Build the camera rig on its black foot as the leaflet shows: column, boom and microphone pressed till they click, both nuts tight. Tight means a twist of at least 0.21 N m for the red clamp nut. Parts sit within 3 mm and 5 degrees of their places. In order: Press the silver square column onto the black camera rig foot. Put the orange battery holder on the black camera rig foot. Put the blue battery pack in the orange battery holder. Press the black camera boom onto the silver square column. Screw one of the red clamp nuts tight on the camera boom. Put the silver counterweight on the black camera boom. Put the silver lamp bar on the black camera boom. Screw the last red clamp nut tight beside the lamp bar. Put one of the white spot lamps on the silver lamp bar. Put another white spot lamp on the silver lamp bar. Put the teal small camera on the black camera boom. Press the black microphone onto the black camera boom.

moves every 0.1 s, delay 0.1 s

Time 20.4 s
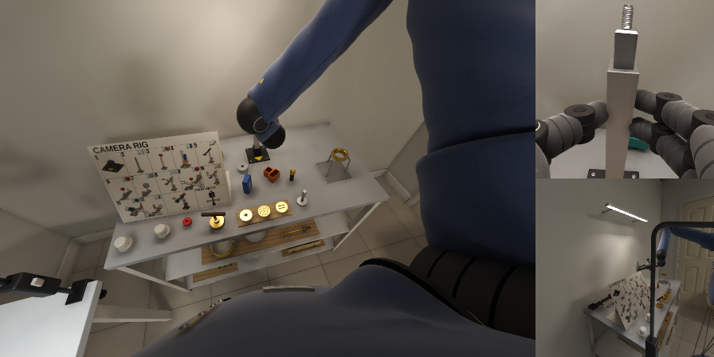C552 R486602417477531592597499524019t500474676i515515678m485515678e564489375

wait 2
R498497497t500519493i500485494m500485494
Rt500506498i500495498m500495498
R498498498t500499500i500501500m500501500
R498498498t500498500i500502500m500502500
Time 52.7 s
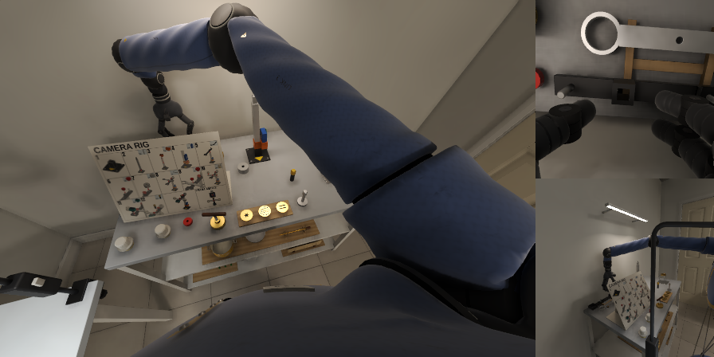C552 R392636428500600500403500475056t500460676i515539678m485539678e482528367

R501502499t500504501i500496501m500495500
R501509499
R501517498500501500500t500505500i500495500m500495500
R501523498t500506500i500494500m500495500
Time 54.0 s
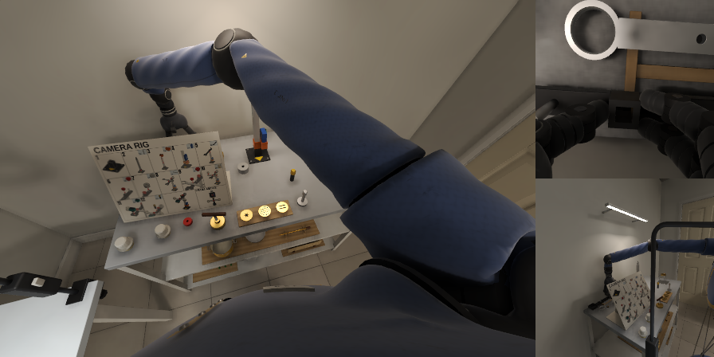C552 R392651428500600500403500476028t500473677i515524679m485523679e481538369

R501501499t500525490i500481493m500483493
R500501498t500527488i500479492m500480492
R500501498
Ri500479492
hold
Rt500526489
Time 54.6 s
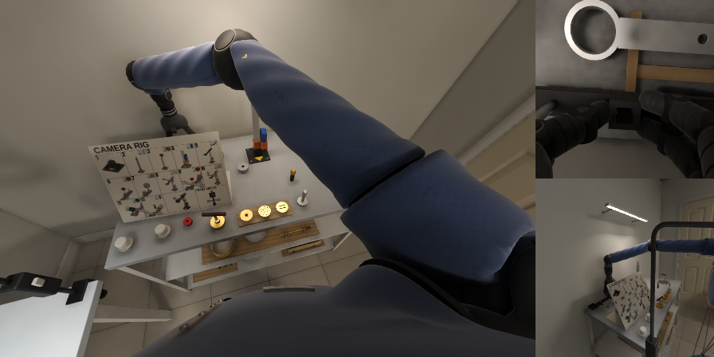C552 R393651428500600500403500476024t500476676i515523678m485523678e481538369

R500497499
R500495499
R500488498500501501500
R501478497500501502500
R501467493500500502500
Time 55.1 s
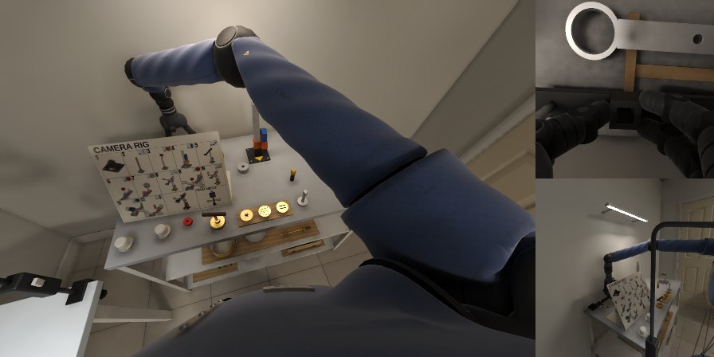C552 R393647427499600500403499476024t500477676i515524678m485523678e484535369

R500458486i500477491m500478491
R500453479499500502500e514471503
R499452473e513461499
R499452469e511460496
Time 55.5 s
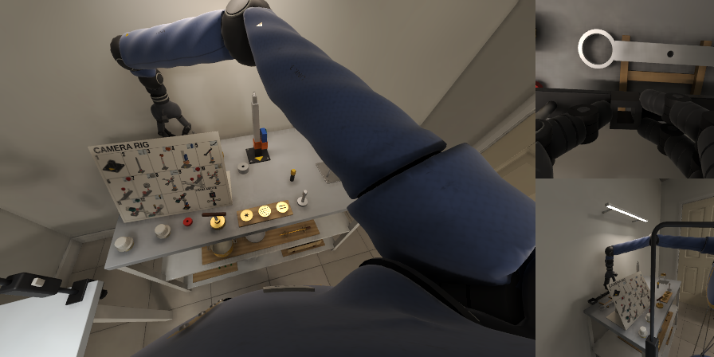C552 R392629419497600500403497476024t500477676i515524678m485523678e490520370

R499451468e509460493
R499451468e508458490
R501451469e509462491
R502451470499499501500e509463489
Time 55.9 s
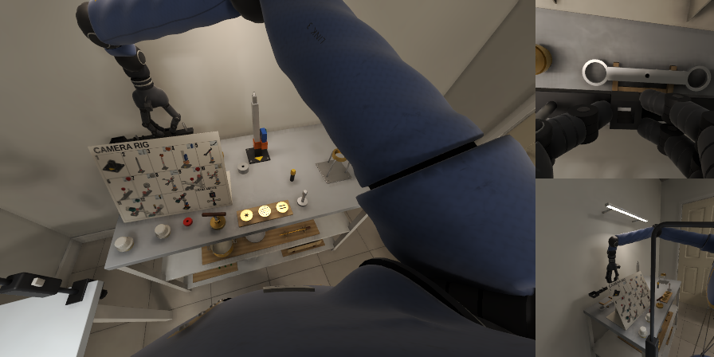C552 R392606404497600500403497476024t500477676i515524678m485523678e495501367

R503451471499498501500e509459485
R504451471499496501500e509462485
R506450471499493500500e511467487
R508450473498489500500e512469487
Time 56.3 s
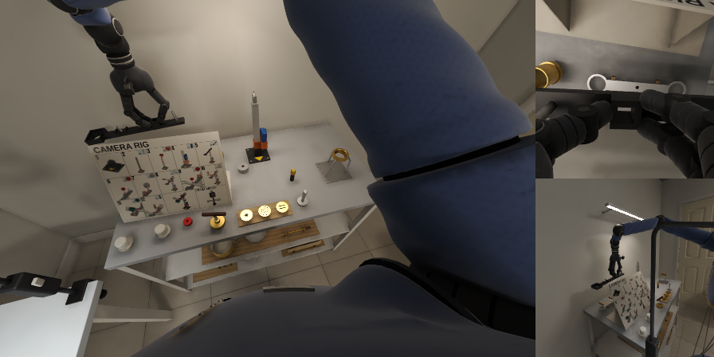C552 R394585392498600500405498467024t500477676i515524678m485523678e500483360

R510450475498485501500t500524490e514468486
R514451476499482501500e517468486
R518451478499481500500e519467485
R523453481498481500500e522462479
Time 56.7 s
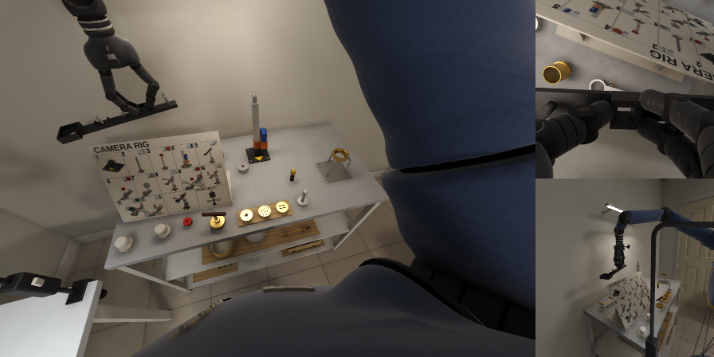C552 R400567384498600500415498447024t500477676i515524678m485523678e508467353

R529456485498481500500e527458475
R536461489499481500500e534465480
R543467494499481501500e540473488
R548477499498481501500e544480493
